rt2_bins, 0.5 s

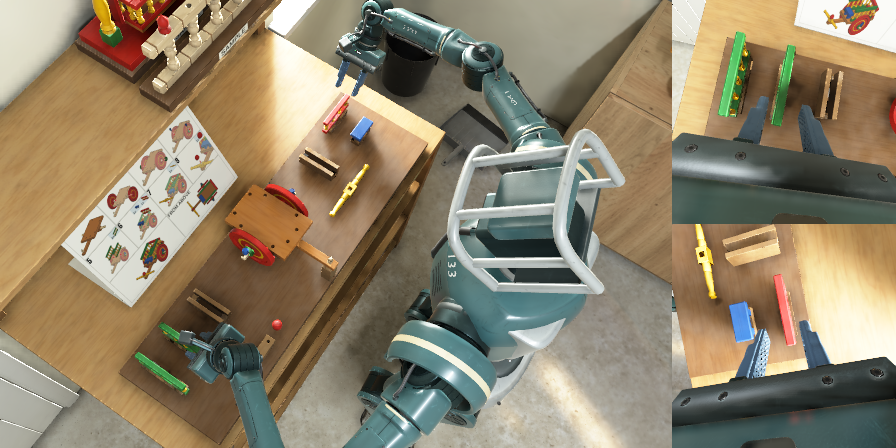R 574 -370 136, 0 51 -86, 100 0 0, 38. L 474 370 150, 57 0 -82, -1 -100 0, 38. Base. Camera 140 535 1547, 16 -37 -92, -84 -54 7

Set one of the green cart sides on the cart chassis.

0 128 128 128 128 128 128 168 151 128 99 128 128 128 168 128 128 128
